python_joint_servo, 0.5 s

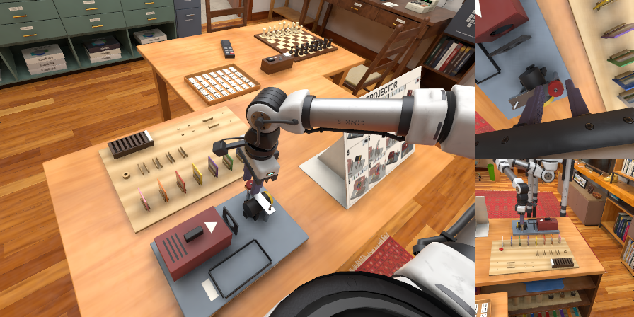R joints 81 107 -102 129 -84 70 130, 594 -118 100, 0 1 -100, 100 8 0, 34. Torso joints 665. Base. Camera 289 61 578, 61 -27 -75, -31 -95 9
arm.servo_j([1.407, 1.870, -1.788, 2.250, -1.460, 1.214, 2.276])
arm.gripper.move(0.034)
torso.move(0.665)
base.move(0.000, 0.000, 0.000)

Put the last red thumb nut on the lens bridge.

arm.servo_j([1.356, 1.861, -1.723, 2.099, -1.387, 1.294, 1.968])
arm.gripper.move(0.036)
